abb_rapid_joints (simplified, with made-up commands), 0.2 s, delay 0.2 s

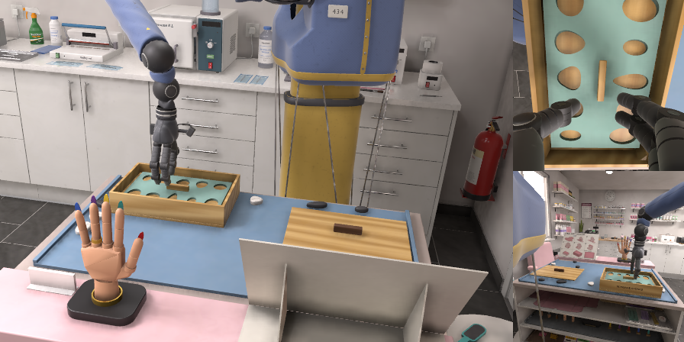R joints 89 90 -113 119 -67 -13 132, 476 -614 943, 5 -1 -100, 96 -26 5, 54, tips 0 -39 177, 15 37 178, -15 37 178. Torso joints 871. Base. Camera 1942 -503 1629, -90 10 -42, 9 99 5
MoveAbsJ [88.8,89.6,-112.5,118.6,-66.7,-13.4,131.8], v10, fine, tool0;
g_MoveTo 53.7;
Set_thumb [0.0,-38.9,176.8];
Set_index [15.2,37.3,178.2];
Set_middle [-15.2,37.3,178.0];
Set_torso [870.9];
Set_base [0.0,0.0,0.0];

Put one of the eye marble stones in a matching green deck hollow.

MoveAbsJ [91.9,95.5,-112.9,111.1,-70.4,-8.0,120.4], v300, fine, tool0;
g_MoveTo 53.6;
Set_thumb [0.0,-38.8,176.9];
Set_index [15.2,37.7,178.1];
Set_middle [-15.2,37.7,177.9];
Set_torso [869.9];
